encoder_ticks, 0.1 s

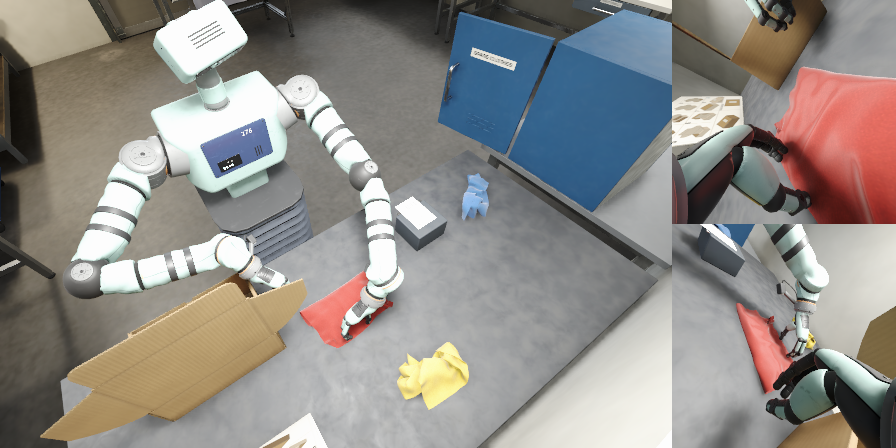R joints 68 59 -82 127 48 -64 86, 420 -89 83, 8 5 -100, 83 55 9, 12, tips 13 27 105, 18 52 106, 3 51 105. L joints 68 21 -60 42 118 -64 -59, 601 38 13, 18 -1 -98, 1 100 0, 52, tips 13 -8 105, 18 -74 105, 4 -71 105. Torso joints 295. Base. Camera 884 -138 925, -54 28 -79, 54 84 -7
2824,2717,1115,3495,2592,1316,3025,12,13,27,105,18,52,106,3,51,105,2827,2282,1367,2521,3387,1318,1378,52,13,-8,105,18,-74,105,4,-71,105,295,0,0,2048

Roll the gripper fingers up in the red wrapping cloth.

2824,2717,1115,3494,2593,1317,3024,12,13,27,105,18,52,106,3,51,105,2828,2280,1366,2517,3385,1319,1377,61,13,-3,105,17,-79,105,4,-75,105,295,0,0,2048
